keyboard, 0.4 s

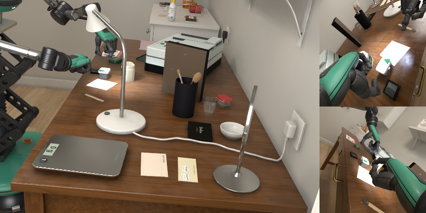R -255 469 1276, 23 86 45, 39 -51 77, 0, tips 33 78 95, 29 109 122, 5 40 64, -10 37 59, -22 38 55. L -201 454 1490, 2 100 -7, -76 7 65, 18, tips 17 -24 106, 17 -71 107, 6 -44 74, -10 -40 66, -21 -39 59. Base. Camera 529, 4 41 91, 100 -9 0

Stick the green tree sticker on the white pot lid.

L> a2 r1 w19 e15 l1
